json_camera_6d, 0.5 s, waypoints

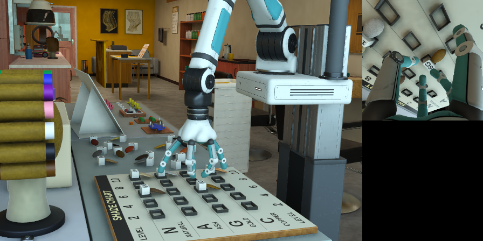R 42 141 1244, -2 98 18, 26 18 -95, 37, tips 0 -27 145, 93 -30 143, 15 22 145, -15 21 145, -93 -30 143. Base. Camera 433, 2 -98 -18
{"arm": {"position": [0.042, 0.141, 1.244], "rotation": [0.964, -0.029, 0.264, 0.265, 0.178, -0.948], "gripper": 0.037, "thumb": [0.000, -0.027, 0.145], "index": [0.093, -0.030, 0.143], "middle": [0.015, 0.022, 0.145], "ring": [-0.015, 0.021, 0.145], "little": [-0.093, -0.030, 0.143]}, "base": [0.000, 0.000, 0.000]}

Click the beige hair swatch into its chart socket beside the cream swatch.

{"arm": {"position": [-0.093, 0.101, 1.360], "rotation": [0.997, 0.012, 0.078, 0.074, 0.183, -0.980], "gripper": 0.048, "thumb": [0.000, -0.032, 0.146], "index": [0.112, -0.036, 0.130], "middle": [0.018, 0.026, 0.146], "ring": [-0.019, 0.026, 0.147], "little": [-0.112, -0.036, 0.130]}, "base": [0.000, 0.000, 0.000]}
